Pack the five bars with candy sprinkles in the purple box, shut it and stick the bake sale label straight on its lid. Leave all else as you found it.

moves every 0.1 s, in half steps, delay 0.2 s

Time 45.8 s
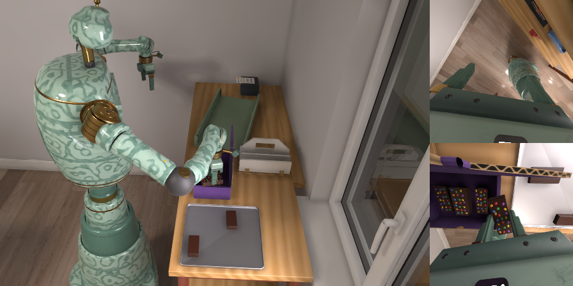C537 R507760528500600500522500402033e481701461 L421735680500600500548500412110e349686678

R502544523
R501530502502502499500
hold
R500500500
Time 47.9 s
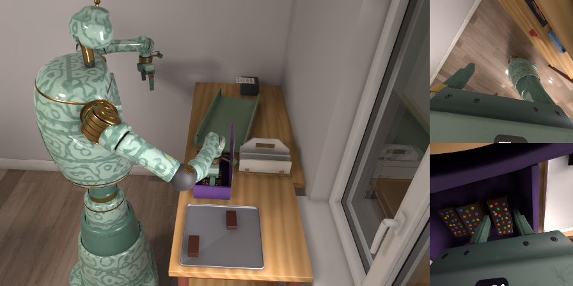C537 R507779542500600500499500400050e481711475 L421735680500600500548500412110e348686678

R499474498
R500448500
R500420500
R498408501
R499418498
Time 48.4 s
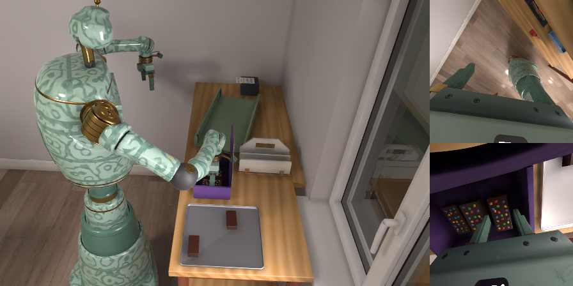C537 R507774542500600500499500400050e482709474 L421735680500600500548500412110e348686678

R498442501
R500470500
hold
R499498498
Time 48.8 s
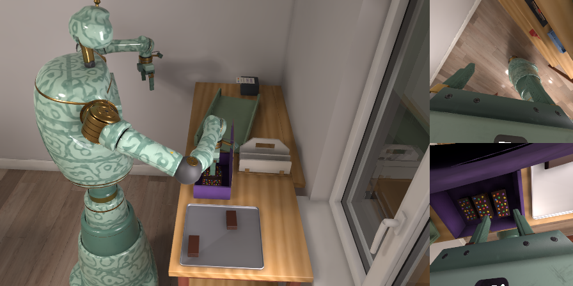C537 R507758542500600500499500400050e486700472 L421735680500600500548500412110e348686678

hold
B500500499
B501504491
B502511475
B503518458
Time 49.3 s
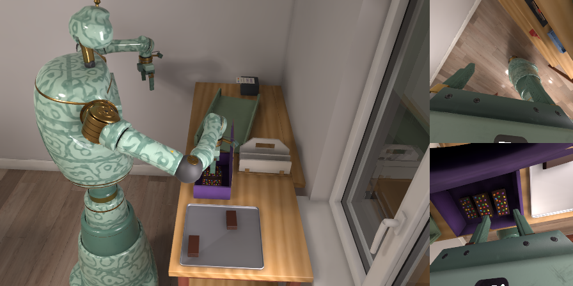C537 R507756542500600500499500400050e486699472 L421735680500600500548500412110e349686678

B504523444
B506527435
R500500500 B506529431
B506528433
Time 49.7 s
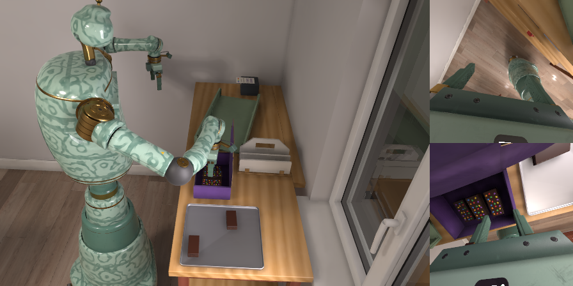C537 R505756535500600500488500401050e476699468 L434735682500600500538500407110e362686688

B505525441
B504520453
B503513469
B501506486
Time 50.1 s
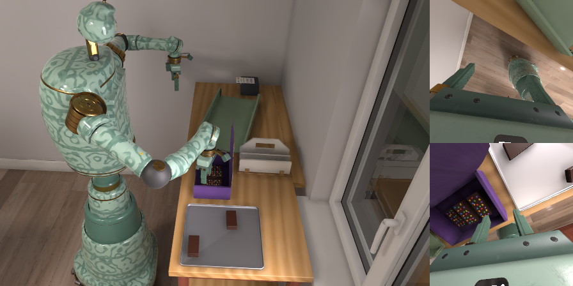C537 R501756525500600500471500404050e459699464 L456735683500600500521500402110e389686702

hold
hold
hold
hold
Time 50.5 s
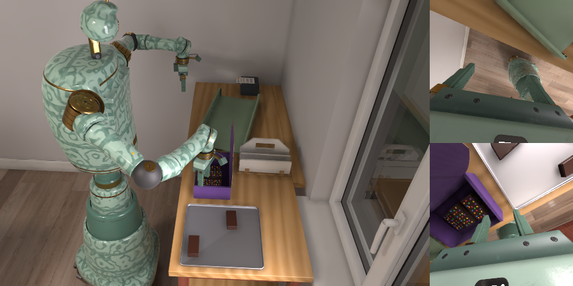C537 R499757521500600500464500407050e454699464 L466735682500600500514500401110e397686705

hold
hold
hold
R506496495503490496500 L506502488494508492460
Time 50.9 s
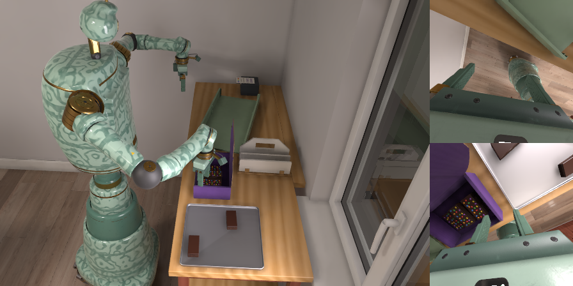C537 R498756522500600500464500407050e454699464 L466735682500600500514500401110e397686705

R514494491505476491500 L517506474488520484460
R520490486509464487500 L527508458482530476460
R524486482510456484500 L536508445479538470480
R530484479512450483500 L549510432478546468500
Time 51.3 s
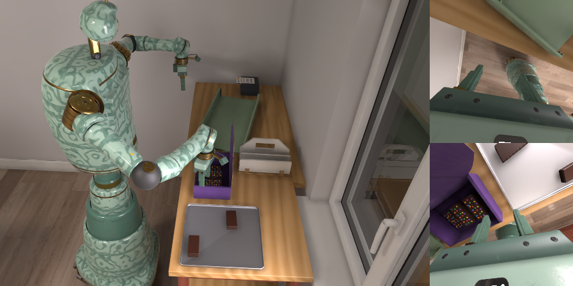C537 R500756521503600502471502404050e453700462 L467735679505600496507495400070e396689704

R531484481513446481500 L561510424478550468500e523540489
R531486481513446481500 L568508419479552470500
R531484481513446481500 L570504415482552471500e556532487
R531482481513446481500 L572500414485550474500e569542478
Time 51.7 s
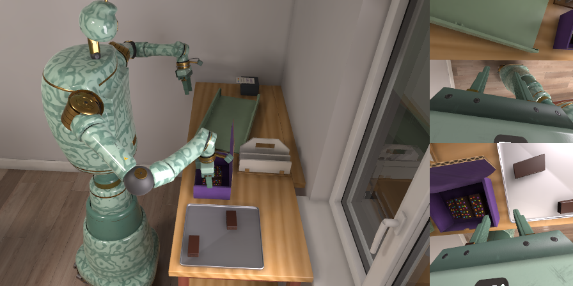C537 R506753517512598513507512401050e448701458 L477737666521595476474482405050e397697702

R529482482513446481500 L574498414488550475500e580558464
R528482484513446481500 L573496412490550478500e590562452
R527482487513446481500 L571494413491548482500e594558442
R527478487513446481500 L570494415494548483500e597548434
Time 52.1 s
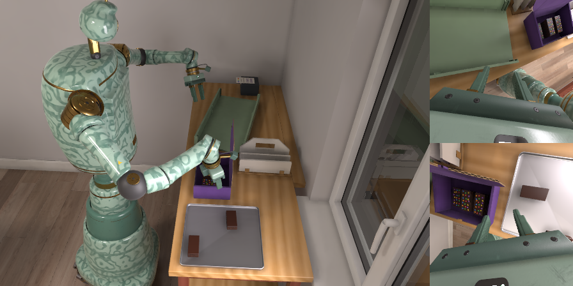C537 R512749513517595528546517413050e444703454 L491738648525587457438480424050e411706697

R528476489513446481500 L569494416495548485500e599536428
R527478492513446481500 L569494416497546484500
R529476495513446481500 L567494417498546486500
R528472498513446481500 L567492417498546487500
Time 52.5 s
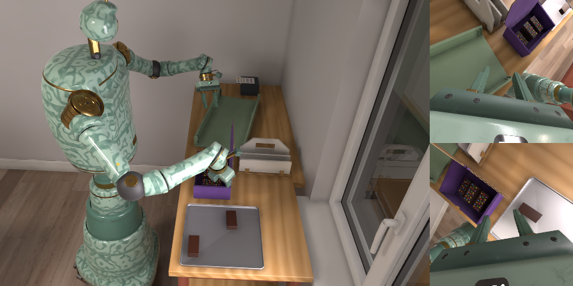C537 R518745510516589543577516439050e444704455 L506737630518581445414486452050e432716684

R525472501513446481500 L565492418498544487500
R523476502513450481500 L560494422498542487500
R522480505511456481500 L552498428499538489500
R514496511506470488500 L533506444501526493500
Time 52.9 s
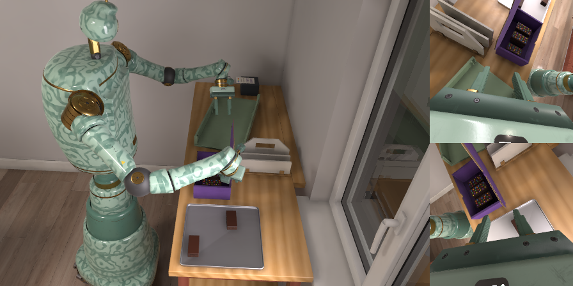C537 R523741509509583555595509470050e449703460 L518735615507579440402493479050e451715667

R507508514502484495500 L515516462500512496500
R501510511501494497500 L503514483
hold
R498500501
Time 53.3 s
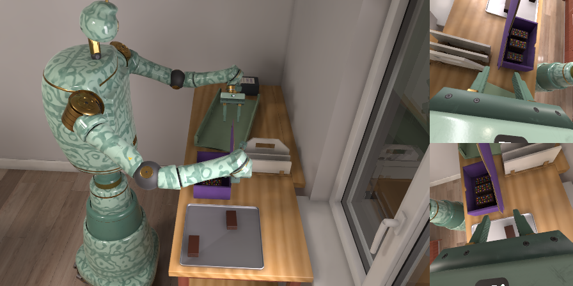C537 R527739511501579562600501498050e455702466 L528736601498579439400500503050e461712653

hold
R498502501500500500478 L500502500500500500478
R496510511 L502510490
R494520520 L504520480
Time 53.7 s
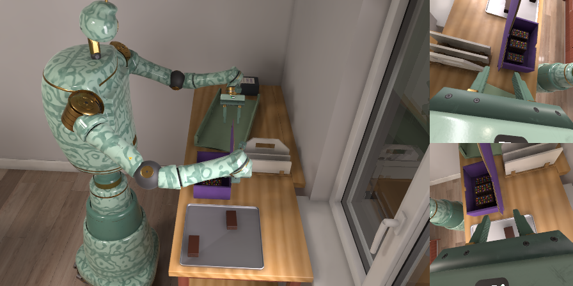C537 R527740512501579562600500499050e455702467 L528737600498579438400500503050e461712653

R497528526498502501500 L502528472
R497532526 L500530473
R498528523 L499526479502498499500
R498522519 L498522483
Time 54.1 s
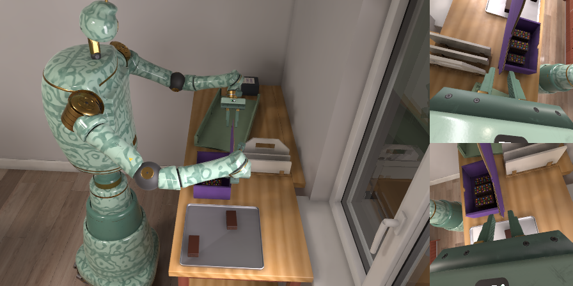C537 R526744515501579561600500498028e454705468 L529741597498579438400500503028e461714650

L497512490e498510486
R499504503 L498504496
hold
hold
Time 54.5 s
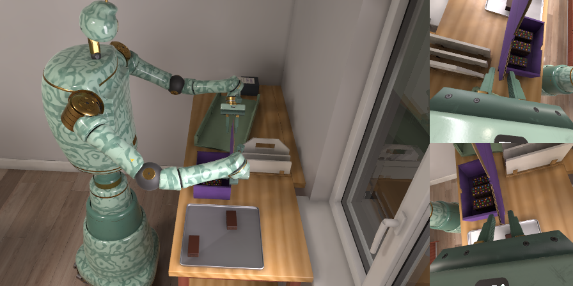C537 R526748519501579561600500498028e454707470 L529746593499579439400500502028e461716646

R500498500500500500472 L500498500500500500472
hold
hold
hold
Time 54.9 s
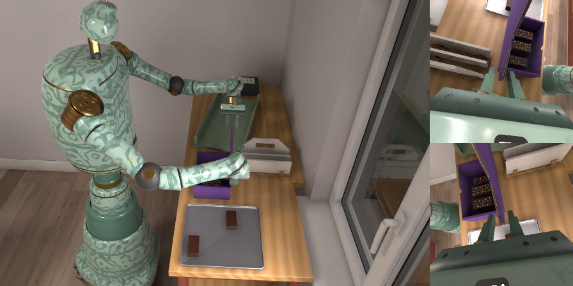C537 R526748519501579561600500498026e454707471 L529746593499579439400500502028e461716646

L498500501
R494498501500508500500 L496500500500490500500
R489498501500520500500 L491500500500478500500
R483500502500538500500 L484500499500464500500
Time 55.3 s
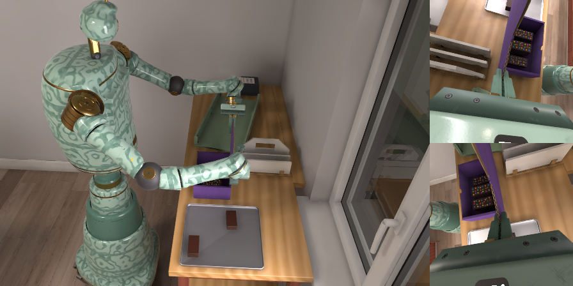C537 R526748519501579561600500498002e455707471 L529746593499579439400500502002e461716646

R479500503500550500500 L479500497500450500500
R475500508498560501500 L477500493500440500500
R474500510499564503500 L476498492501434502500
R476500514499566503500 L476498487501434502500e456538506
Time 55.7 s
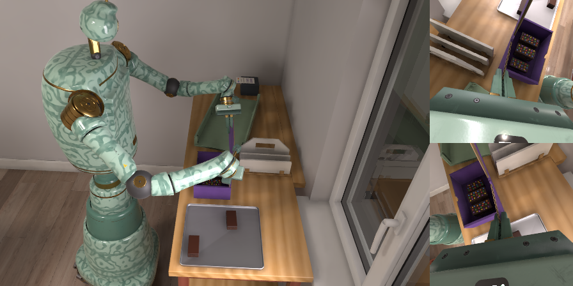C537 R524748519517579559596499473002e446711462 L526746593514579440402501478002e453723651

R476502516498566501500 L477500484500434500500e464538489
R477504518500566500500e479524501 L480502481502434499500e469536473
R478504519499564498500e486532518 L479502479501436497500e474534459
R482506522500562496500e495540531 L481502478500438496500e474536446
